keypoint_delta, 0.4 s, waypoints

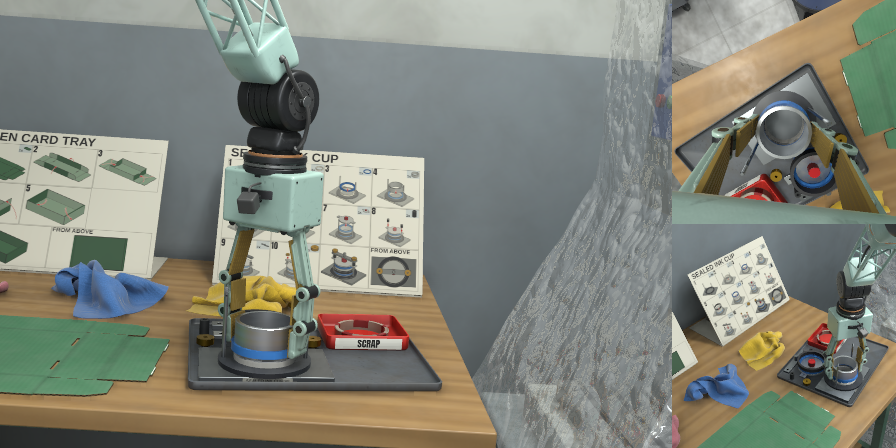R -75 393 1204, 0 100 0, -86 0 52, 97. Camera 451, 1 18 98, 100 -7 0

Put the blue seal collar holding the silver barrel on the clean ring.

R500510500492500505508500495
